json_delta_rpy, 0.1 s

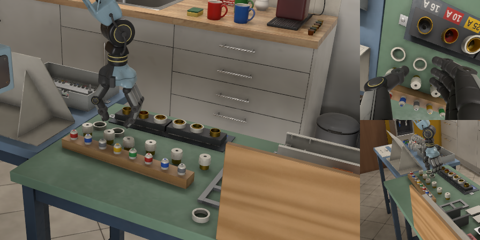R 749 90 64, 1 0 -100, 38 -93 0, 54, tips 0 -40 176, 30 37 178, 0 38 178, -30 37 178. Camera -410 -792 742, 79 45 -43, 51 -86 5

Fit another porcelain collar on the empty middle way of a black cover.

{"arm": {"position": {"x": -0.2, "y": 0.1, "z": -7.3}, "grip": 0.36}}
